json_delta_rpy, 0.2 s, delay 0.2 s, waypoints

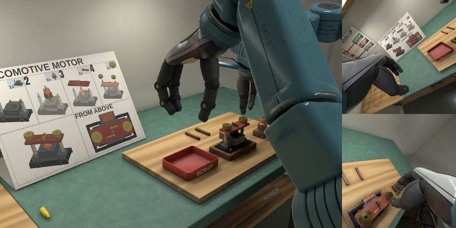R 503 -33 142, 0 0 -100, 21 -98 0, 32, tips 15 24 123, 23 71 125, 6 72 125. L 406 396 282, 0 0 -100, -100 0 0, 42, tips 15 -19 125, 23 -75 126, 6 -76 126. Base. Camera 114 822 472, 57 -74 -36, -79 -61 1

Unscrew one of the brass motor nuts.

{"right": {"position": {"x": 1.9, "y": 4.0, "z": -22.0}, "rotation": {"roll": 0.0, "pitch": 0.0, "yaw": 0.2}, "grip": 0.36, "thumb": {"thumb_x": 0.3, "thumb_y": -3.0, "thumb_z": 1.5}, "index": {"index_x": 0.0, "index_y": -0.1, "index_z": 0.8}, "middle": {"middle_x": 0.0, "middle_y": 0.1, "middle_z": 0.8}}, "left": {"position": {"x": 0.0, "y": 0.2, "z": -0.1}, "grip": 0.44, "thumb": {"thumb_x": 0.1, "thumb_y": 0.4, "thumb_z": 0.0}, "index": {"index_x": 0.0, "index_y": -0.2, "index_z": 0.0}, "middle": {"middle_x": -0.1, "middle_y": 0.3, "middle_z": 0.2}}, "base": {"forward": -0.1, "left": 0.0, "turn_left": 0.0}}
